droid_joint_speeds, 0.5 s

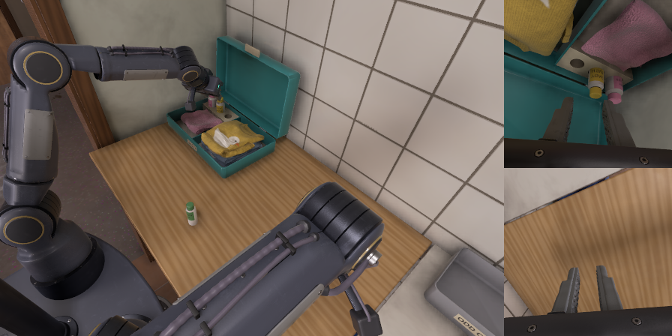R joints -21 -12 -26 97 -22 77 -74, 365 -362 211, 26 3 -97, -90 38 -23, 20. L joints -19 32 -15 76 -42 45 49, 658 261 157, 58 27 -77, -41 91 0, 34. Torso joints 405. Base. Camera 125 -417 670, 52 48 -71, 70 -72 3

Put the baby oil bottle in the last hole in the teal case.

[0.00, 0.00, 0.00, 0.00, 0.00, 0.00, 0.00, 0.82, -0.26, -0.44, 0.06, 0.63, -0.15, -0.12, 0.02, 0.69, 0.000, 0.000, 0.000, 0.000]
